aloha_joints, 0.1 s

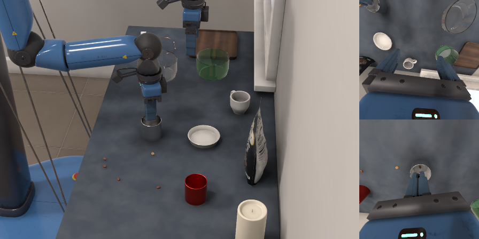R joints -7 -1 97 0 -97 -11, 431 -172 844, 0 0 -100, -32 95 0, 6. L joints -24 25 87 0 -112 24, 533 18 977, 0 0 -100, 0 100 0, 94. Torso joints 766. Camera 650 -1521 1882, -8 79 -61, 100 10 0
[-0.413, 0.434, 1.520, 0.000, -1.955, 0.413, 1.00, -0.126, -0.010, 1.700, -0.005, -1.689, -0.200, 0.07, 0.766]

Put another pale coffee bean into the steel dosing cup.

[-0.413, 0.434, 1.520, 0.000, -1.954, 0.414, 1.00, -0.127, -0.008, 1.695, 0.002, -1.686, -0.197, 0.05, 0.766]
